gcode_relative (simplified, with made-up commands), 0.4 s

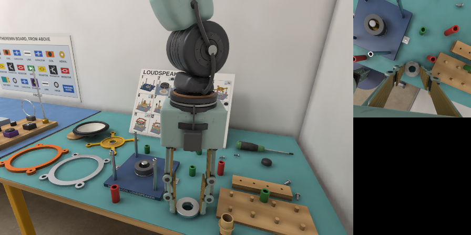R 443 -491 29, 0 0 -100, 25 -97 0, 57. Camera 96 -565 375, 89 27 -36, 30 -95 2

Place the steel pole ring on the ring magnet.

G91 G1 X0.0 Y-0.1 Z14.9 A0.0 B0.0 C0.0 S53.2
